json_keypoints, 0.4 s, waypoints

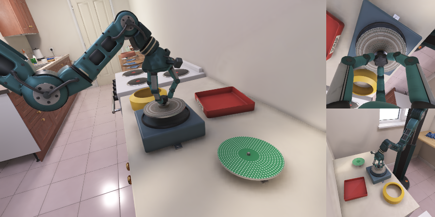R 497 -245 1035, 0 0 -100, -69 72 0, 34, tips 0 -25 152, 22 13 152, -22 12 153. Base. Camera 39 -554 1263, 74 51 -45, 50 -85 -15
{"arm": {"points": [496.1, -245.5, 1154.8, 515.2, -264.9, 1034.9, 478.1, -226.0, 1034.7], "thumb": [0.0, -25.1, 152.1], "index": [22.0, 12.7, 152.5], "middle": [-21.6, 12.5, 152.5]}, "base": [0.0, 0.0, 0.000]}

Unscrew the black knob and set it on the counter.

{"arm": {"points": [497.0, -245.5, 1154.3, 496.5, -274.3, 1034.2, 497.1, -215.5, 1034.5], "thumb": [0.0, -26.4, 152.2], "index": [22.6, 12.6, 152.4], "middle": [-22.4, 12.9, 152.5]}, "base": [-0.2, 0.0, 0.000]}
